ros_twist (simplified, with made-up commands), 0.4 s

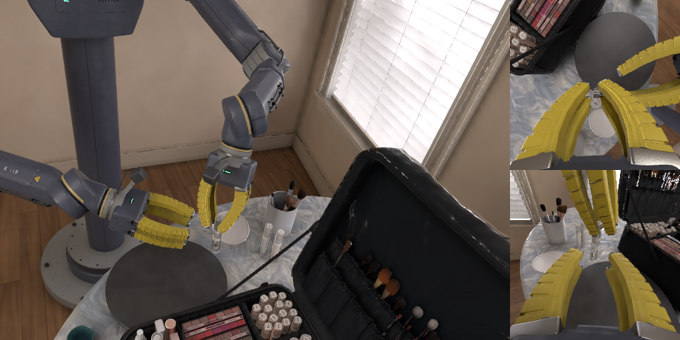R 698 22 870, 54 81 -24, 83 -55 0, 42. L 745 64 906, 23 -27 -93, -77 -64 0, 12. Camera 1238 -258 1505, -63 50 -60, 52 84 16

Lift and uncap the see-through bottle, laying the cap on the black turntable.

right_twist: {linear: {x: 0.047, y: 0.072, z: -0.024}, angular: {x: 0.00, y: 0.00, z: 0.00}}
right_gripper: {position: 0.042}
left_twist: {linear: {x: 0.000, y: 0.000, z: 0.000}, angular: {x: 0.00, y: 0.00, z: 0.00}}
left_gripper: {position: 0.000}
